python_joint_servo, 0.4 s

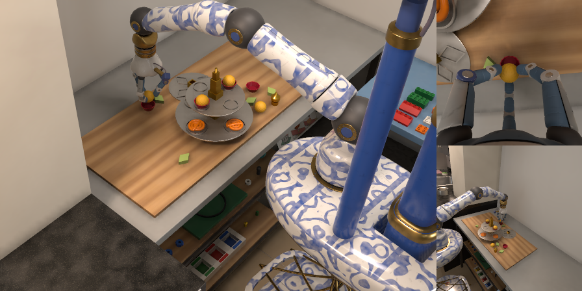R joints -13 62 1 52 0 66 -46, 667 146 68, 0 1 -100, 50 86 1, 29, tips 0 -23 146, 19 12 146, -19 11 146. Torso joints 530. Base. Camera -419 944 1188, 50 -51 -71, -69 -72 4
arm.servo_j([-0.225, 1.077, 0.015, 0.913, -0.005, 1.150, -0.808])
arm.gripper.move(0.029)
arm.move_thumb(0.000, -0.023, 0.146)
arm.move_index(0.019, 0.012, 0.146)
arm.move_middle(-0.019, 0.011, 0.146)
torso.move(0.530)
base.move(0.000, 0.000, 0.000)

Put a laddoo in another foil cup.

arm.servo_j([-0.228, 1.114, 0.016, 0.908, -0.006, 1.117, -0.805])
arm.gripper.move(0.013)
arm.move_thumb(0.000, -0.019, 0.145)
arm.move_index(0.015, 0.009, 0.144)
arm.move_middle(-0.016, 0.009, 0.145)
